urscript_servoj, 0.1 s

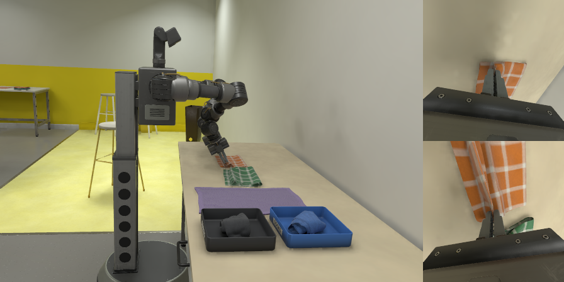R joints 89 -13 -125 112 -71 -39 -53, 425 7 857, 47 7 -88, 88 0 47, 4. L joints 87 22 -130 132 -70 -55 111, 420 215 857, 47 0 -88, 88 -1 47, 3. Torso joints 782. Base. Camera 56 -1819 1385, 15 96 -22, 99 -14 5
servoj([1.5547, -0.2319, -2.1880, 1.9561, -1.2459, -0.6806, -0.9179]) # right
rq_move(245) # right
servoj([1.5215, 0.3756, -2.2741, 2.3067, -1.2199, -0.9674, 1.9360]) # left
rq_move(247) # left
set_torso([0.782])
set_base([0.000, 0.000, 0.0000])

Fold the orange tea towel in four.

servoj([1.5213, -0.2709, -2.2251, 1.9586, -1.2802, -0.7317, -0.8454]) # right
rq_move(255) # right
servoj([1.4895, 0.3070, -2.3400, 2.3137, -1.2775, -1.0474, 2.0779]) # left
rq_move(255) # left
